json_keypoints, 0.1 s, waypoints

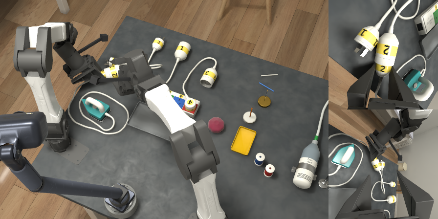R 298 217 189, 35 72 -60, 52 39 76, 68. L 346 331 25, 3 -50 -87, -61 -70 38, 36. Camera -251 -406 1346, 39 31 -87, 54 -84 -5
{"right": {"points": [256.3, 131.1, 261.3, 275.4, 199.9, 155.3, 321.3, 234.0, 222.2]}, "left": {"points": [342.4, 390.8, 128.9, 328.9, 311.5, 35.4, 363.2, 351.1, 14.0]}}

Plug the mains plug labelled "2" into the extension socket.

{"right": {"points": [256.4, 131.2, 261.4, 275.4, 200.0, 155.5, 321.3, 234.1, 222.3]}, "left": {"points": [344.8, 391.5, 128.8, 334.3, 315.7, 33.5, 362.6, 348.4, 15.8]}}
